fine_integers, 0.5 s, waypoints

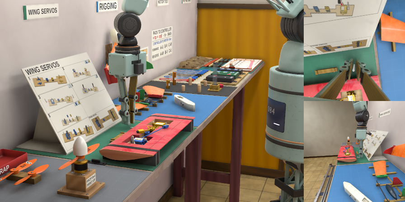R 719 -53 39, 0 0 -100, -83 -56 0, 14. Base. Camera 1166 1566 504, -31 -92 -23, -95 31 0
71884,-5269,3917,27768,-14693,-4,1401,0,0,0

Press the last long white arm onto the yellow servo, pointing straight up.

71580,-5068,2279,27771,-14695,7,1400,-2,-2,0
